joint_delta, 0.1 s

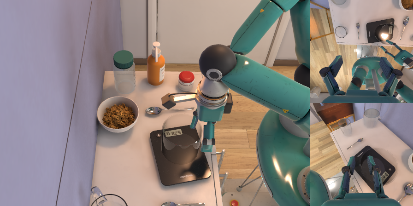R joints -18 14 127 -117 -17 77, 455 13 179, 38 66 -64, 87 -50 0, 35. L joints -23 27 51 -19 109 17, 479 163 369, 0 0 -100, 0 -100 0, 96. Torso joints 468. Camera 609 687 1114, -1 -64 -77, -100 0 1

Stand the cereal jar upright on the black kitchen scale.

R501438485325453685540
